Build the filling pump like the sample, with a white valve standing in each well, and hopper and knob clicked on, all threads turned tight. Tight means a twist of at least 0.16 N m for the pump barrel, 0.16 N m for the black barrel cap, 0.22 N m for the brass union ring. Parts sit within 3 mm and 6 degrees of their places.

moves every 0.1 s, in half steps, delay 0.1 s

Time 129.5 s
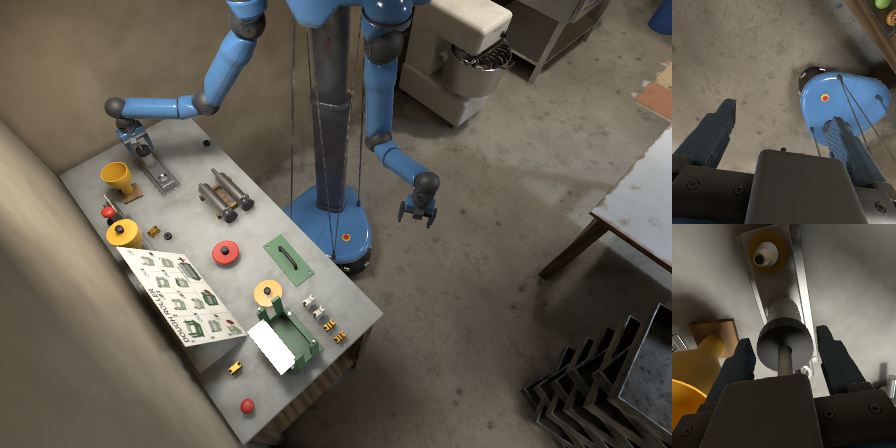C559 R305811520500600500560500580064e383756532 L576804433500600500403500525094e543771502

R500500500498392500500
R500500502498392500500
R500500502500392500500
R500500500500392500500
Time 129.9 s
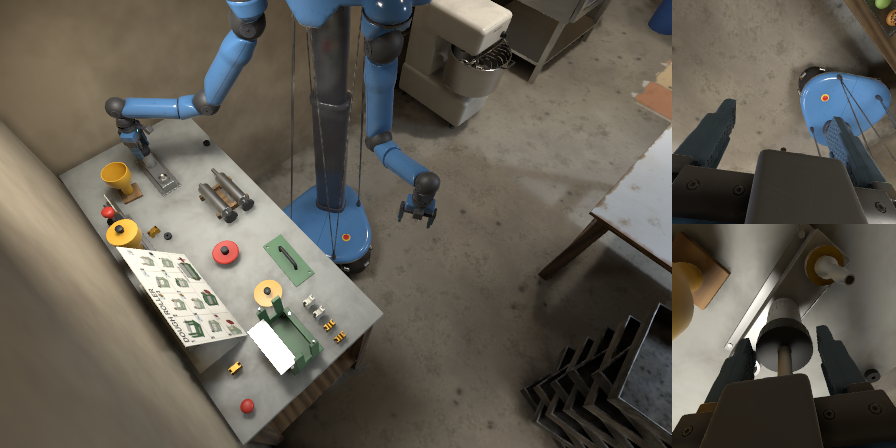C559 R304812520500600500482500598064e383756532 L576804433500600500403500525094e543771502

R500500498500390500500
R500498500500390500500
R500498500500392500500
R500500500500392500500
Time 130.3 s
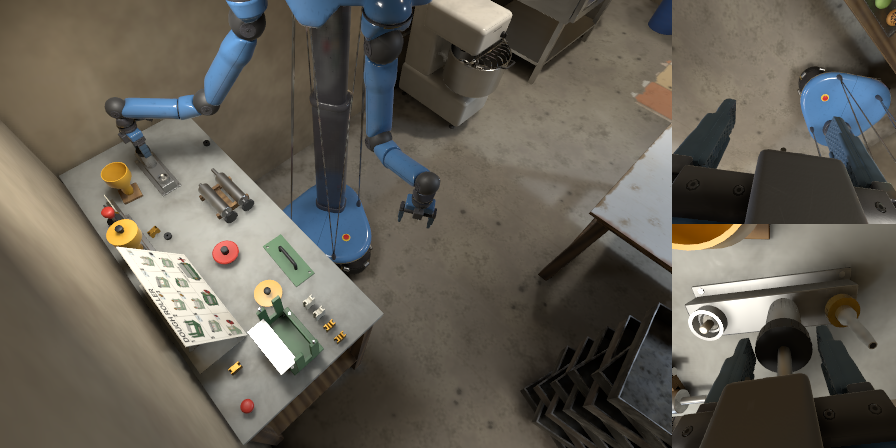C559 R305812520500600500421500561064e383756532 L576804433500600500403500525094e543771502

R500500500500392500500
R500500500500392500500
R500500500500392500500
R502500500500392500500
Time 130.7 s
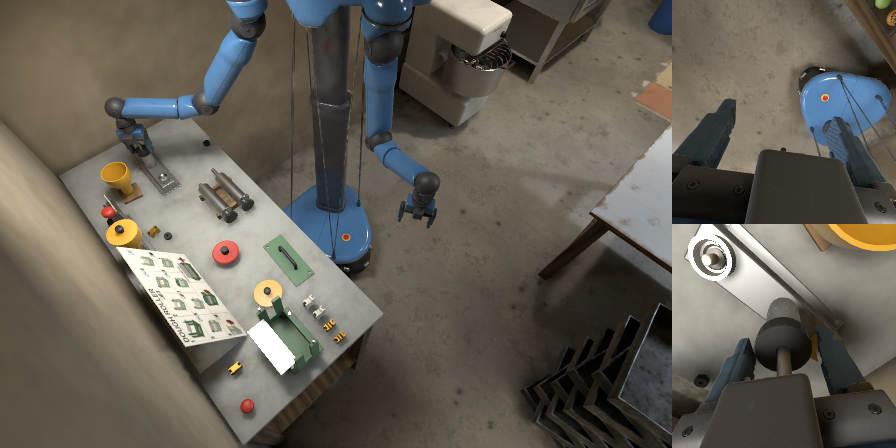C559 R304812520501600500404501472064e383756532 L576804433500600500403500525094e543771502

R502500500500390500500
R500500500500390500500
R500500502498392500500
R500500502498400500479
